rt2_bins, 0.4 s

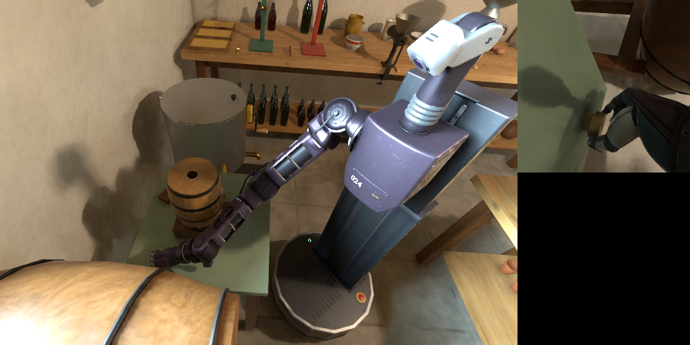R 638 -299 27, 16 -80 -58, 98 20 0, 25, tips 13 12 105, 13 63 105, 5 37 62, -8 34 55, -18 33 50. Base. Camera 606 152 841, -42 -52 -74, -81 58 5

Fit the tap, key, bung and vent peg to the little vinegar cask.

0 120 145 154 129 107 132 226 128 130 127 128 126 127 128 128 126 128 128 127 128 128 127 128 128 128
